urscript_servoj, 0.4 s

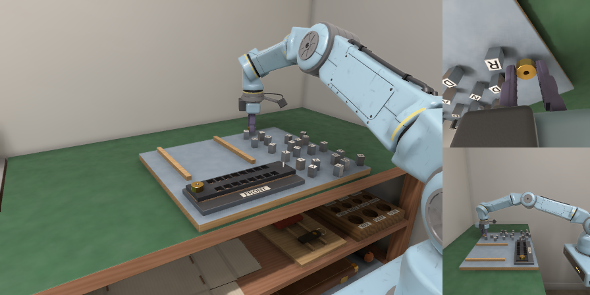R joints 20 67 20 43 -45 86 -93, 745 -167 48, 0 0 -100, 88 -47 0, 25. Torso joints 524. Camera -37 391 363, 81 -46 -37, -50 -87 0
servoj([0.3504, 1.1649, 0.3504, 0.7514, -0.7800, 1.5057, -1.6222])
rq_move(168)
set_torso([0.524])

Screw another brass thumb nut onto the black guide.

servoj([0.4027, 1.0177, 0.3990, 0.9937, -0.7723, 1.4111, -1.7329])
rq_move(188)
